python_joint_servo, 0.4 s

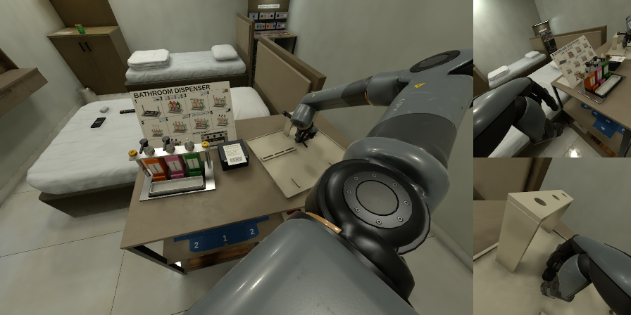R joints 94 107 -132 86 -115 52 -69, 391 -680 33, 10 -5 -99, -12 -99 3, 30, tips 17 24 124, 26 70 125, 6 71 125, -13 40 67. L joints 61 74 -32 69 121 -86 -28, 617 356 304, -16 -30 -94, -68 72 -12, 12, tips 17 -26 124, 25 -67 125, 6 -44 75, -13 -40 66. Torso joints 612. Base. Head -38 48. Camera 112 -49 565, 53 -41 -74, -62 -79 0
right.servo_j([1.637, 1.866, -2.308, 1.497, -2.005, 0.915, -1.200])
right.gripper.move(0.030)
right.move_thumb(0.017, 0.024, 0.124)
right.move_index(0.026, 0.070, 0.125)
right.move_middle(0.006, 0.071, 0.125)
right.move_ring(-0.013, 0.040, 0.067)
left.servo_j([1.072, 1.291, -0.564, 1.213, 2.106, -1.509, -0.484])
left.gripper.move(0.012)
left.move_thumb(0.017, -0.026, 0.124)
left.move_index(0.025, -0.067, 0.125)
left.move_middle(0.006, -0.044, 0.075)
left.move_ring(-0.013, -0.040, 0.066)
torso.move(0.612)
base.move(0.000, 0.000, 0.000)
head.move(-0.662, 0.837)

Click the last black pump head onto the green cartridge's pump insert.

right.gripper.move(0.017)
right.move_thumb(0.017, 0.032, 0.124)
right.move_index(0.024, 0.062, 0.125)
right.move_middle(0.006, 0.063, 0.125)
left.move_index(0.026, -0.066, 0.125)
left.move_middle(0.006, -0.043, 0.075)
